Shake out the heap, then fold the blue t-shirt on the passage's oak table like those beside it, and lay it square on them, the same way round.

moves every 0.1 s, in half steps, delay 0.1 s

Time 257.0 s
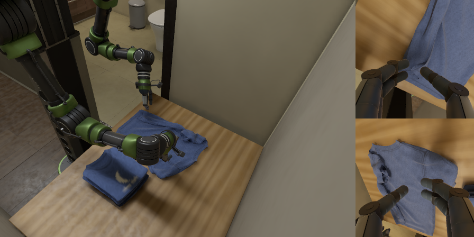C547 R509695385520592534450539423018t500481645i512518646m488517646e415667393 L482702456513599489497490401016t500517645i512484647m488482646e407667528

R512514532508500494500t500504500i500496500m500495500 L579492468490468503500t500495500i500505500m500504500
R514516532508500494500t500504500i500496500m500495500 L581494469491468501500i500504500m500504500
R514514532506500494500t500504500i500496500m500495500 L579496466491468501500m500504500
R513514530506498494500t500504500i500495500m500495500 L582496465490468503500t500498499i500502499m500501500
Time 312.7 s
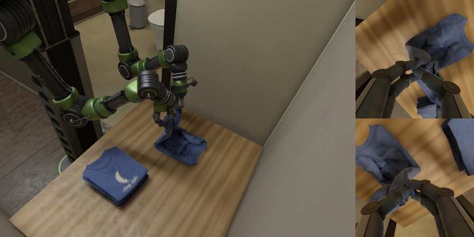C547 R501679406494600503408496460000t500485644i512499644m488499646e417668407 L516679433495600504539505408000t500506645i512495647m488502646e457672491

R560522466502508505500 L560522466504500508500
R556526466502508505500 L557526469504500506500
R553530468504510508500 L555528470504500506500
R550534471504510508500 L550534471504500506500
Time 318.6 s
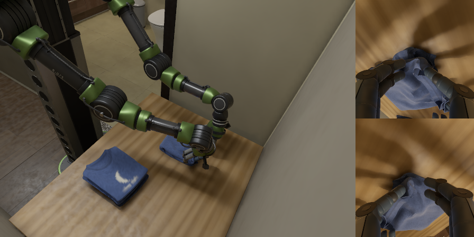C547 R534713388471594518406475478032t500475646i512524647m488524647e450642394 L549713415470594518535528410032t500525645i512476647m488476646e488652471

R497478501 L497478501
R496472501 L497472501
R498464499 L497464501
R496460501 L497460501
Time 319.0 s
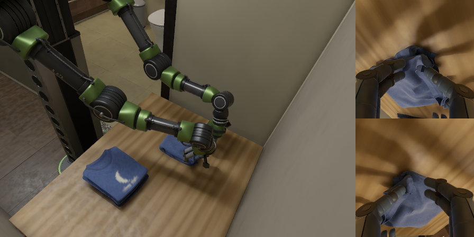C547 R534710388471594518406475478032t500475646i512524647m488524647e449643395 L549710415471594518535528410032t500525645i512476647m488476646e488652471

R496462501497500497500 L497462503498500495500
R491466501494498494500 L494466506496500492500
R484466503493498489500 L490466511493500489500
R477464505493498489500 L488466517493500489500
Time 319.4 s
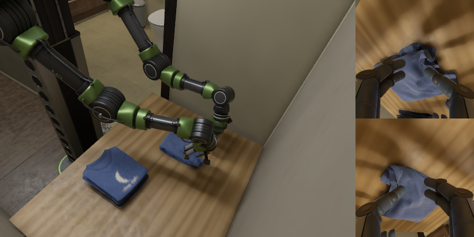C547 R533704387473595516405477478032t500475646i512524647m488524647e446647396 L549704416473595516535526410032t500525645i512476647m488476646e486654472

R471462505494498487500 L486462523492500487500
R466460505494498487500 L484460528494500487500
R462458506492496487500 L481458531494500487500
R458454505491496489500 L479454535493500489500
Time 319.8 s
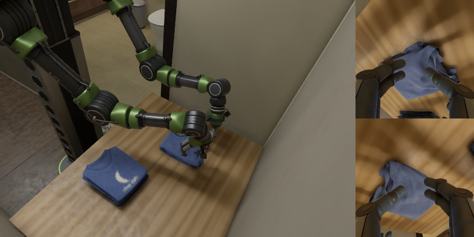C547 R530699388479597513404482478032t500475646i512524647m488524647e441652397 L547699418479597513537520409032t500525645i512476647m488476646e482658476

R454452505493496489500 L476452538493500489500
R451450506493498489500 L475450542493500489500
R449448506493498489500 L474448544494500487500
R451450506493498489500 L477448543494500487500
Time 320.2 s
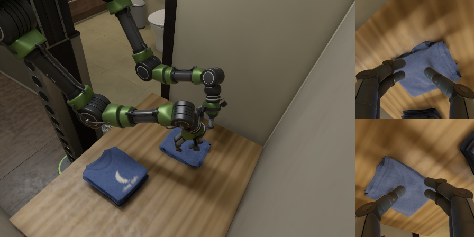C547 R522691389487599508403489477032t500475646i512524647m488524647e431660400 L544691425487599508538512408032t500525645i512476647m488476646e475664482

R463462504494498492500 L481462531
hold
hold
L500498500500500500500
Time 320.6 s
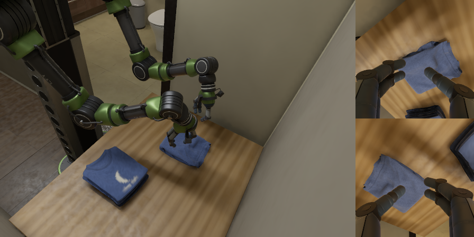C547 R517685389491600505403493476032t500475646i512524647m488524647e427662401 L541685430492599506539508408032t500525645i512476647m488476646e473665484

L500498500
hold
hold
hold
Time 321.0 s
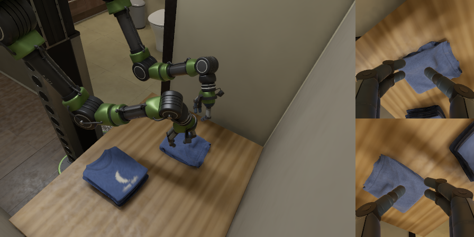C547 R517685389491599505403492476032t500475646i512524647m488524647e427662401 L541685430492599506539508408032t500525645i512476647m488476646e473665484

L496498501
hold
hold
L497498501
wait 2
R490510509501500498500t500498500i500501500m500502500 L487510506498500499500t500502500i500498500m500498500
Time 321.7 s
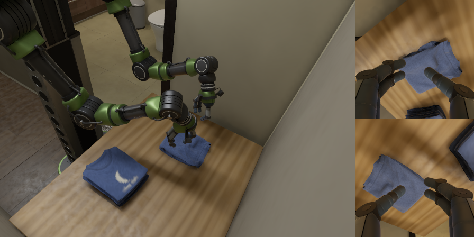C547 R517685389491599505403492476032t500475646i512524647m488524647e427662401 L541685430492599506539508408032t500525645i512476647m488476646e473665484

R481520519499500496500 L475520510497498497500
R474530527500500494500 L466530514495496496500
R471532530498500493500 L463532515496496494500
R471532528498500493500 L463534515496496494500
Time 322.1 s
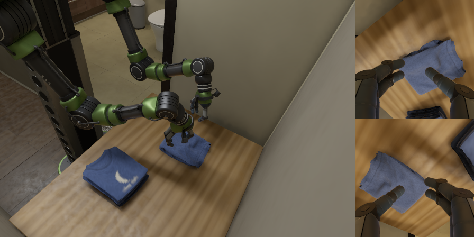C547 R514689393494600504403495476035t500473646i512525647m488526647e422665403 L537689432493600503540506409036t500527645i512474647m488475646e467668488

R471534528498500493500 L463534515496496494500
R471534528 L463534515496494494500
R471534528498500493500 L465534515496494494500
R471532528498500493500 L462532517496496494500
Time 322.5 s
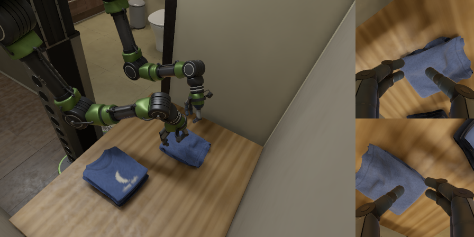C547 R510694397497600504403498476035t500473646i512525647m488526647e416668405 L532694434496600501543503410036t500527645i512474647m488474646e461671492

R471534528498500493500 L462532517495496496500
R471534530500500494500 L463532515493496495500
R471534528500500494500 L463534515495496496500
R471534528498500493500 L463534515496496494500
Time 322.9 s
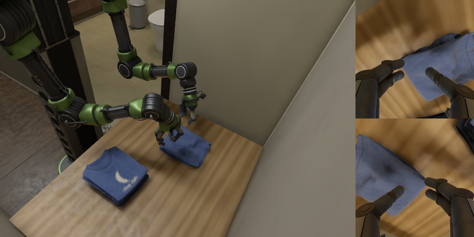C547 R506700401501600503403501476035t500473646i512525647m488526647e408671408 L527700436499600498545499411036t500527645i512474647m488474646e452673497

R471534528498500493500 L463534515496494494500
R471532528498500493500 L463534515496494494500
R472530526498500493500 L465532515496496494500
R481522519 L475522510
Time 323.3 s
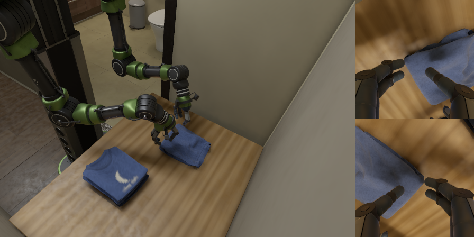C547 R502705406504600502403505476035t500473646i512525647m488526647e400673410 L521705438502600495547495412036t500527645i512474647m488474646e444675502

R488512511 L485512506
L495504502
hold
hold
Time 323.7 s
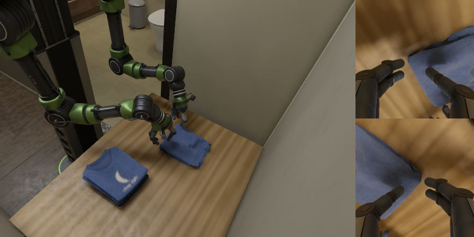C547 R500707408506600501403506476035t500473646i512525647m488526647e396674410 L519708440503600495548494412036t500527645i512474647m488474646e440675505

hold
hold
R497508501 L496506501
R499516502 L496516499498498499500
R499524502 L496522499
